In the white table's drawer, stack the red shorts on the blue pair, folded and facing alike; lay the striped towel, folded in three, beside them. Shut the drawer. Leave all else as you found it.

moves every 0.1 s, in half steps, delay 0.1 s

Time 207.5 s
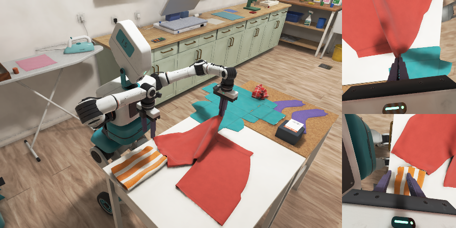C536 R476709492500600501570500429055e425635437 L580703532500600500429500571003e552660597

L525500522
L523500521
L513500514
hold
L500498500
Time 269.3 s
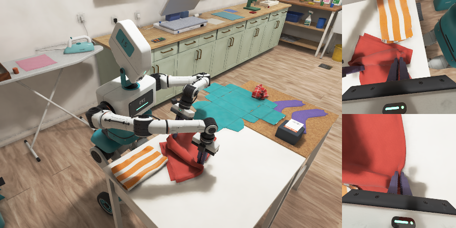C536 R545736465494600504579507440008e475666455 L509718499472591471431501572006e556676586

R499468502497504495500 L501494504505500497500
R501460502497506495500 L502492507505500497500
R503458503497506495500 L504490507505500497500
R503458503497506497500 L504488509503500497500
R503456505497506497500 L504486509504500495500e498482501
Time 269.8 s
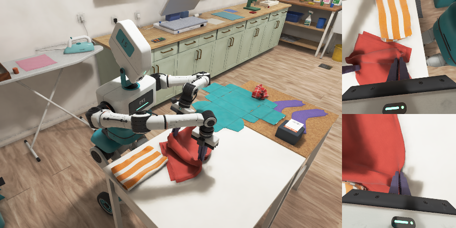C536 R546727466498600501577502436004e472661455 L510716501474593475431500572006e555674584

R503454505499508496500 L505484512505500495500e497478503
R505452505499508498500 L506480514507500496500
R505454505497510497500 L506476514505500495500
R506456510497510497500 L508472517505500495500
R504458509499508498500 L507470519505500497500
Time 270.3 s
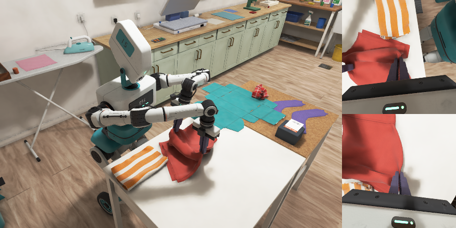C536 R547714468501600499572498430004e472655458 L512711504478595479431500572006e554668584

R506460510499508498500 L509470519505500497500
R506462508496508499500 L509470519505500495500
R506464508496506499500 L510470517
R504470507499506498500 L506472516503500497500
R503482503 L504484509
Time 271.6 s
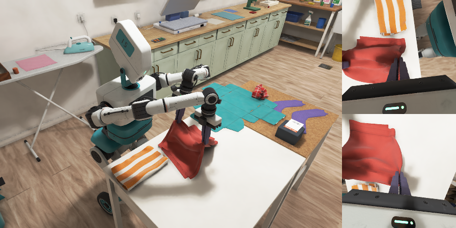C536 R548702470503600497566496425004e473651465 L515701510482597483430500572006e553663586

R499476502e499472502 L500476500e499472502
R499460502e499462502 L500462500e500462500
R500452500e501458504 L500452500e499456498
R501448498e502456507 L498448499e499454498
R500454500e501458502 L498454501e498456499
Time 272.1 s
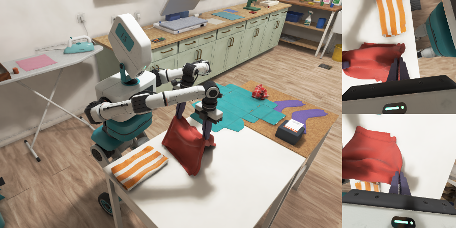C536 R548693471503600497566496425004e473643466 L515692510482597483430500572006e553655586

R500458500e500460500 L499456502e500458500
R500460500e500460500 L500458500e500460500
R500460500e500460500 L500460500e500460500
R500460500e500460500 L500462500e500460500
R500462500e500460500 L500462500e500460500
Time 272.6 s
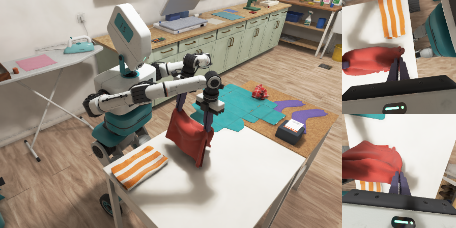C536 R548681471503600497566496425004e473632466 L515680510482597483430500572006e553643586

R500462500e500460500 L500462500e500462500
R500464500e501462498 L500464500e500462500
R500470500e500464494 L500472500e501466502
Re500476494 L500484500e501478502
R500496500
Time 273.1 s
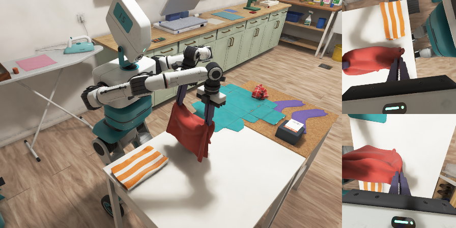C536 R548672471503600497566496425004e473621466 L515671510483597483430500572006e553633586

hold
R500496500
hold
hold
hold
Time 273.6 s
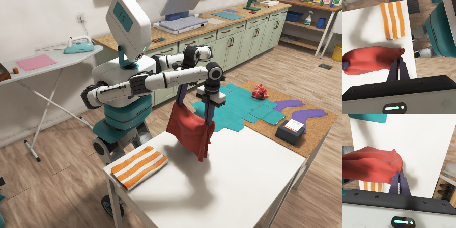C536 R548672471503600497566496425004e473620465 L515671510482597483430500572006e553632586

hold
hold
hold
hold
hold
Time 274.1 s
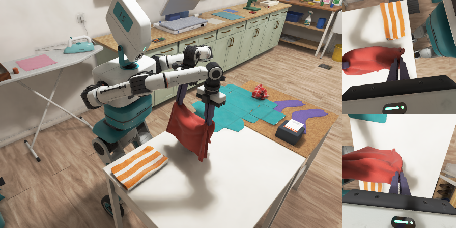C536 R548672471503600497566496425004e473620465 L515671510482597483430500572006e553632586

hold
hold
hold
hold
hold
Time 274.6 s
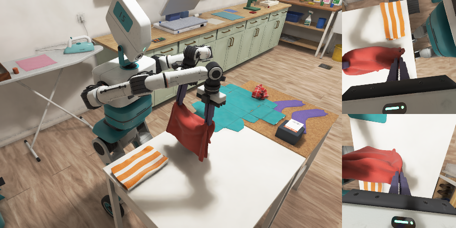C536 R548672471503600497566496425004e473620465 L515671510482597483430500572006e553632586

hold
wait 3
R497486497501506498500 L500486508503508497500
R491472495503510497500 L500474516504514495500
R489464495505512497500 L499468518504516493500
R490464493507512498500 L501468517506516493500
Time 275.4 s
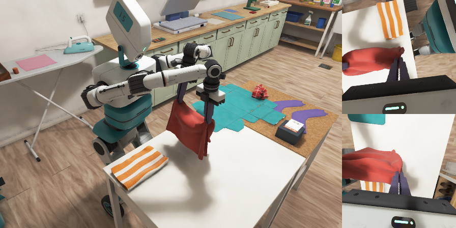C536 R547669470505600498562496422004e472619464 L515668512484598486435501576006e552631586

R491466493507514496500 L503470518506516493500
R491470493507514496500 L505472518506518493500e488470499
R491474495505514495500 L510478517507518491500e486462506
R491478495505516495500 L512482518507520491500e485464508
R493486496505518497500 L514488516507520491500e487470511
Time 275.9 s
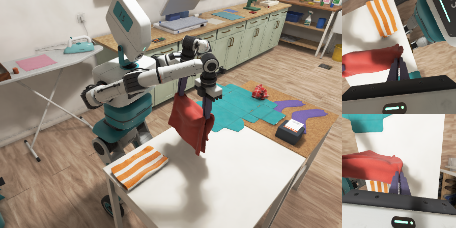C536 R545660469509600504551499414004e468615461 L517661516490599493449500586006e550624585

R493492494502520499500 L519492514504520493500e487474515
R494494492501522498500 L525492513502522492500e489478518
R494494492499524496500 L530494512502524492500e491482518
R494494492499524496500 L534494512502524492500e491482516
R494496492501524496500 L539494509502524492500e491482516
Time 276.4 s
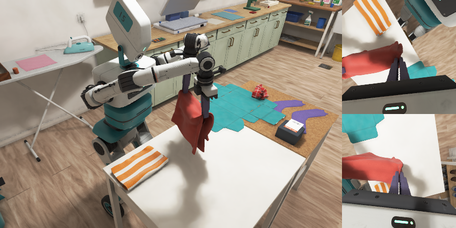C536 R543659467512599503532499405004e463612458 L523659520496600497468501595006e547617589

R494496492501524496500 L545496509503524490500e492486514
R494496492501526496500 L548496507503524490500e495494509
R495496495499526496500 L549496503503524490500e496494507
R495496495499524498500 L551496502503524490500e493490509
R495496496501524498500 L549496501501524490500e496494505
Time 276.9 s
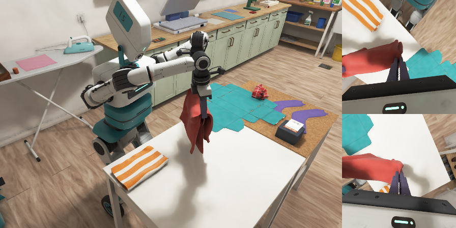C536 R541658465516599501509499400004e459610454 L536658521503600499491501600006e545614592

R497498497501526496500 L548498499500526492500e496494505
R497498497501526496500 L547500496502526492500e493490504
R497498497499524496500 L545498496503524490500e496494501
R498498499499524498500 L541498495499524489500
R498500501499526498500 L540500492498524493500
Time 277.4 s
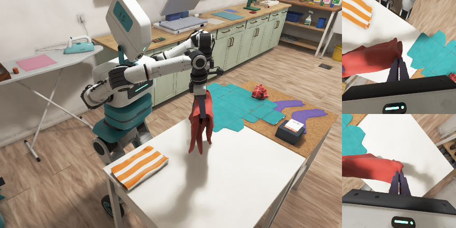C536 R540657465519598497486500401004e455607454 L548657520510599499515500599005e544612593

R498500501499526498500 L540500492498524493500
R496500501499524498500 L538500490498524493500
R495500503499524498500 L539500488496524493500
R496502505497524497500 L539502488496524493490
R496502505497522497500 L537502487498524493500
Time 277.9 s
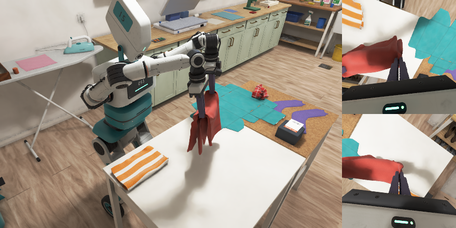C536 R540658465520598491463499407004e454605455 L559658517515599493537501593005e546615593

R495502503499522498500 L535502487497522495500e502506501
R495502503499522498500 L533502484497522495500e501504502
R496502505499520498500 L535502487498522493500
R496502507499520498500 L533502486498520493500
R496504505499520498500 L532502484497520495500
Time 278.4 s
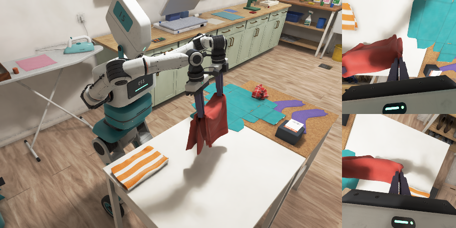C536 R539658467520597486445499417004e453602457 L569659514518598487556501583004e547618592

R496504505499518498500 L530502483497520495500
R496502507499518498500 L527504485497518495500
R496502507499518498500 L527504487497516495500
R496502505498516499500 L525502486497514495500
R497502503500510500500 L515502490497510497500
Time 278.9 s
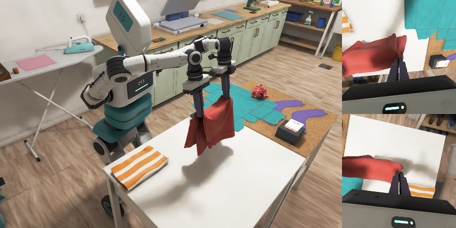C536 R538659469520596481431500428004e453600460 L576660509519597482569500572004e549620590

L505500497499504498500
R498500499
hold
hold
hold
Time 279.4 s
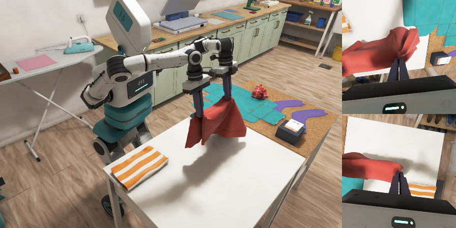C536 R538660469519596481429500430004e453600460 L578660508520596480571500570004e549621590

hold
hold
hold
hold
hold
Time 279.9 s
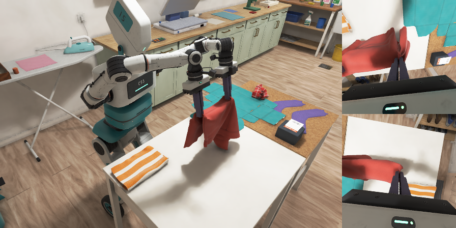C536 R538660469519596481429500430004e453600460 L578660508519596480571500570004e549621590

hold
hold
hold
hold
hold
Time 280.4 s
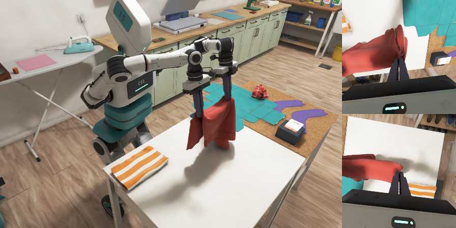C536 R538660469519596481429500430004e453600460 L578660508519596480571500570004e549621590

hold
hold
hold
hold
hold
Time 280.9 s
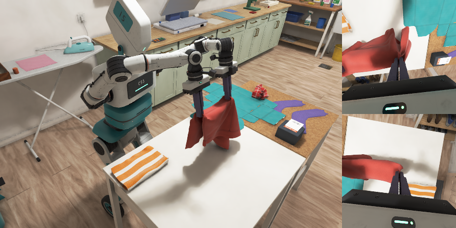C536 R538660469519596481429500430004e453600460 L578660508520596480571500570004e549621590

hold
hold
hold
hold
hold
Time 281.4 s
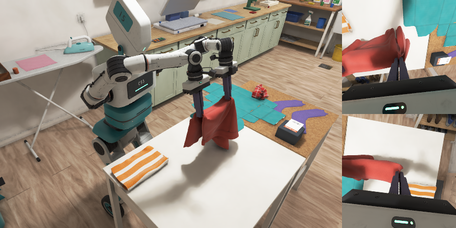C536 R538660469519596481429500430004e453600460 L578660508519596480571500570004e549621590

hold
hold
hold
hold
hold
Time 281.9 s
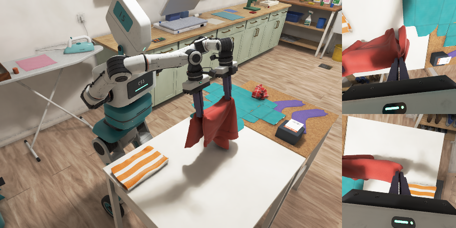C536 R538660469519596481429500430004e453600460 L578660508520596480571500570004e549621590

hold
hold
hold
hold
hold
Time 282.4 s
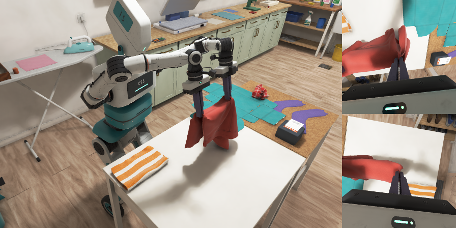C536 R538660469519596481429500430004e453600460 L578660508519596480571500570004e549621590

hold
hold
hold
hold
hold
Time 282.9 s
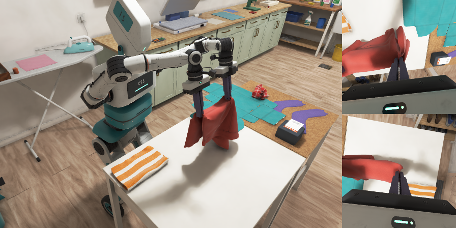C536 R538660469519596481429500430004e453600460 L578660508519596480571500570004e549621590

hold
hold
hold
hold
hold
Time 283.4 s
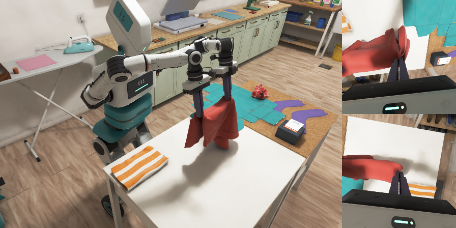C536 R538660469519596481429500430004e453600460 L578660508519596480571500570004e549621590

hold
hold
hold
hold
hold
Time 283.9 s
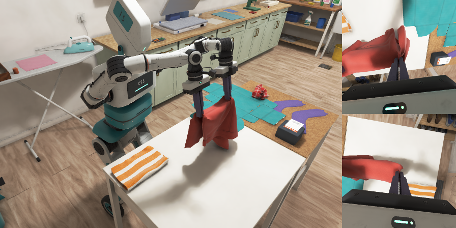C536 R538660469519596481429500430004e453600460 L578660508519596480571500570004e549621590

hold
hold
hold
hold
hold
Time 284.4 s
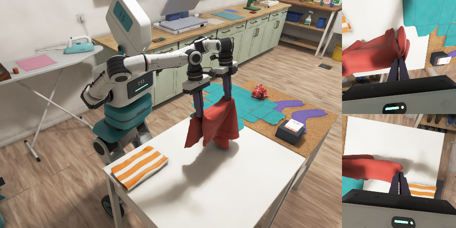C536 R538660469519596481429500430004e453600460 L578660508520596480571500570004e549621590

hold
hold
hold
hold
hold
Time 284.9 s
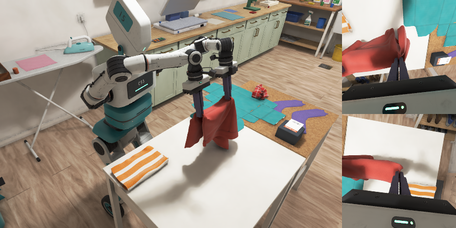C536 R538660469519596481429500430004e453600460 L578660508519596480571500570004e549621590

hold
hold
hold
hold
hold
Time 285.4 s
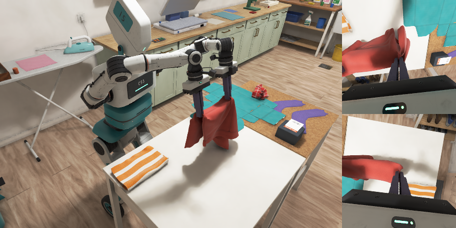C536 R538660469519596481429500430004e453600460 L578660508519596480571500570004e549621590

hold
hold
hold
hold
hold
R510488488495500496500 L510488488497500497500
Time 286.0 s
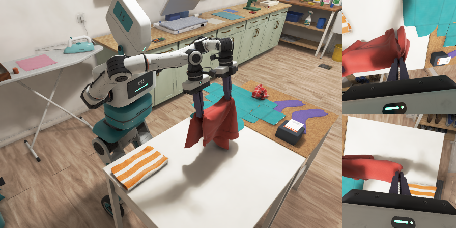C536 R538660469519596481429500430004e453600460 L578660508519596480571500570004e549621590

R519478476491500493500 L521476477494500492500
R525474470490500491500 L525472472491500489500
R526476468491500489500 L527474470491500489500e493490490
R528480468491500489500 L528478468490500491500e493490488
R528484466488500490500 L530482467489500489500
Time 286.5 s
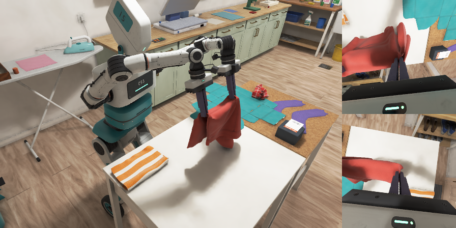C536 R543655463525593474429500429004e453600461 L582655502525593475571500570004e548620587

R531490463488500490500 L532488465489500489500
R534494462491500489500 L534494462489500489500
R538498454491500489500 L539498457491498489500
R541500449489500489500 L543500452491500489500
R545502450489500489500 L546500448489500489500
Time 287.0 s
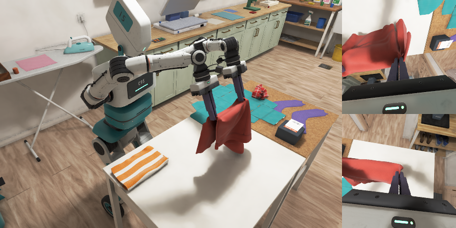C536 R552652452534588466429500429004e455601461 L591652492533588466571500571004e548620581

R545502450489502489500 L547500451487500488500
R542502454489502489500 L543500456489500487500e496508476
R536504460489500489500e512510503 L535502462489500487500e498506485
R522506473490500491500 L524504473491500489500
R510510488493500494500 L511510489491500493500
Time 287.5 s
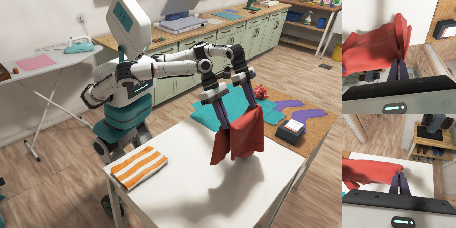C536 R563653439542580458429500429004e460606461 L602653479542581458571500570004e547623573

R497526503499500498500 L497526503499500498500
R486542513503500503500 L486542515503500503500
R476556520505500505500 L477554523507500506500
R472562527507500506500 L474560528506500508500
R469556529506500508500 L471558529506500508500
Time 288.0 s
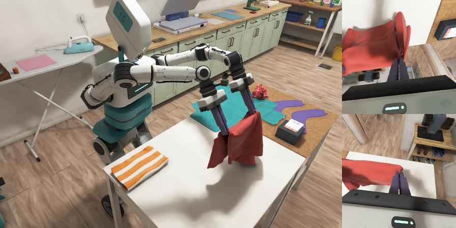C536 R562662440542580457429500429004e458606459 L601662480542580458571500570004e550627578

R470550527508500508500 L471550529508500508500e507508527
R469546529508502508500 L471546531510500509500e504504524
R467546530508502508500 L468544533508500508500e506508524
R464544533509500511500 L466544534508500508500e505510526
R463542535509500511500 L465542536510500509500e504508524
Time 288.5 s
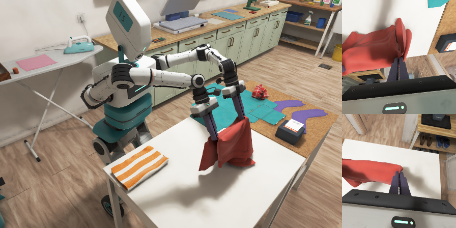C536 R554677449537585463429500429004e457606457 L593676488536586463571500570004e552630585

R463540535508500508500 L463540537510500509500e504508524
R461540537508500508500 L462540539510500509500e503508526
R461540537509500511500 L462540539510500509500e503510526
R461540537509500511500 L462540539510500509500e502508523
R461540537508500508500 L460540539510500509500
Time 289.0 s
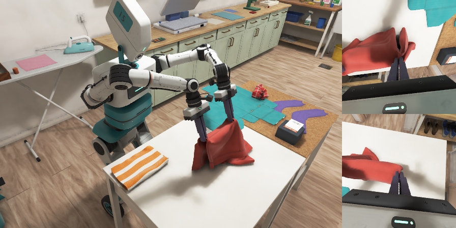C536 R544688459529591470429500429004e455606455 L583687498529591470571500570004e553633593

R460538539508500508500 L460538539510500509500
R461536537508502508500e501498502 L463538537510500509500
R463538537507502510500 L465540538507500510500
R463540535507500510500 L463540537508500508500
R463542535508500508500 L463540535508500508500
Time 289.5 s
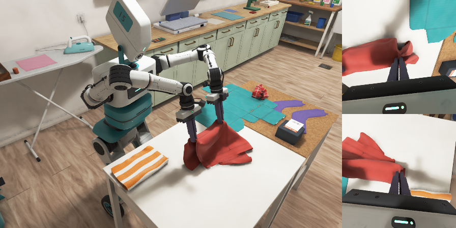C536 R533698469522595477429500429004e455606455 L573698509522595478571500570004e554636599

R464540533508500508500 L466538534508500508500
R464538533508500508500 L466538534508500508500
R466538534508500508500 L465538536508500508500e500508516
R466538534508500508500 L465538536508500508500e498504514
R464536533506500508500 L466536534509500507500
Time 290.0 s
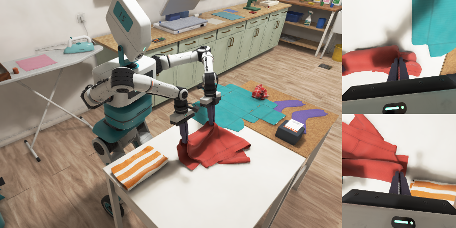C536 R524709479515598485429500429004e457609454 L563709518515598484571501571004e554639604

R464534532507500506500 L466534534509500507500
R466532532507500506500 L466530534508500508500
R466530532508500508500 L466528534508500508500
R466526534506500508500 L468528535507500506500
R466524532505500505500 L468526533507500506500
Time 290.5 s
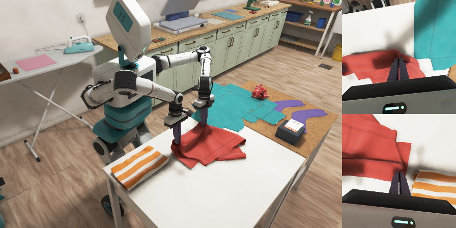C536 R515719488509599491430500429004e460611454 L554718527508599491571500571004e554642608

R466522532505500505500 L468522535
R466522532 L466520534505500504500
R466520532503500505500e508496515 L468520533505500504500
R467518530505500505500 L469520531505500505500
R469516529 L469518531505500505500e497502520
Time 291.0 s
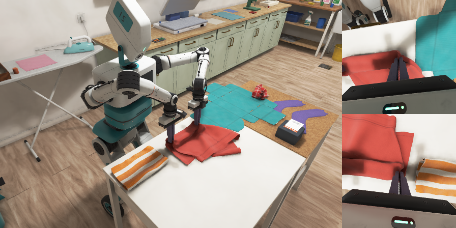C536 R506725497505600495430500429004e462612456 L545724536505600495571500571004e554645613

R469516531503500503500 L469516531505500504500e497500520
R469514529503500503500 L471514531503500503500e495504519
R469514529503500505500 L471514529503500503500e495506517
R470512527503500505500 L471512529505500504500
R472512525503502503500 L474512528505500504500
